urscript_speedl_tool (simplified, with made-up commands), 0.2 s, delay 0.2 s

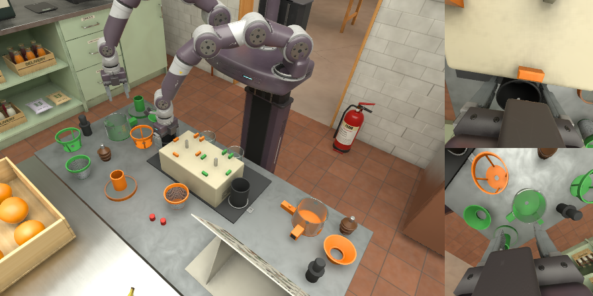R -428 709 1073, 1 100 1, -93 1 -38, 62. L -198 828 903, -1 100 0, -63 0 -78, 85. Base. Camera 903, 3 68 73, 100 -4 0

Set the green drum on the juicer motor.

right: speedl(in_tool([0.000, 0.000, 0.000, 0.00, 0.00, 0.00]), a=5)
right: rq_move(87)
left: speedl(in_tool([-0.023, -0.002, -0.079, 0.00, 0.00, 0.00]), a=5)
left: rq_move(24)
set_base([0.000, 0.000, 0.00])
